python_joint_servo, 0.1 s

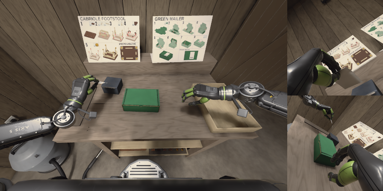R joints 110 84 -122 116 -35 36 109, 404 -229 1007, 17 39 -91, 36 83 43, 26, tips 15 26 124, 24 68 126, 6 67 125, -10 40 66, -22 39 59. L joints 65 79 -95 132 -51 -55 120, 493 256 1061, 88 -14 -46, -45 8 -89, 0, tips 15 -40 123, 24 -52 124, 7 -54 125, -10 -42 58, -21 -41 52. Torso joints 437. Base. Head 0 49. Camera 100 0 1403, 66 0 -75, 0 -100 0
right.servo_j([1.919, 1.461, -2.133, 2.025, -0.611, 0.621, 1.905])
right.gripper.move(0.026)
right.move_thumb(0.015, 0.026, 0.124)
right.move_index(0.024, 0.068, 0.126)
right.move_middle(0.006, 0.067, 0.125)
right.move_ring(-0.010, 0.040, 0.066)
right.move_little(-0.022, 0.039, 0.059)
left.servo_j([1.128, 1.383, -1.655, 2.304, -0.890, -0.956, 2.096])
left.gripper.move(0.000)
left.move_thumb(0.015, -0.040, 0.123)
left.move_index(0.024, -0.052, 0.124)
left.move_middle(0.007, -0.054, 0.125)
left.move_ring(-0.010, -0.042, 0.058)
left.move_little(-0.021, -0.041, 0.052)
torso.move(0.437)
base.move(0.000, 0.000, 0.000)
head.move(-0.002, 0.851)

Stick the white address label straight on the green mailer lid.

right.servo_j([1.918, 1.461, -2.133, 2.023, -0.608, 0.622, 1.902])
right.move_index(0.025, 0.068, 0.126)
right.move_middle(0.006, 0.068, 0.125)
right.move_little(-0.021, 0.040, 0.059)
left.servo_j([1.123, 1.318, -1.649, 2.330, -0.841, -1.016, 2.014])
left.move_thumb(0.015, -0.043, 0.122)
left.move_index(0.023, -0.051, 0.124)
left.move_middle(0.007, -0.052, 0.125)
left.move_ring(-0.011, -0.042, 0.057)
head.move(0.000, 0.848)
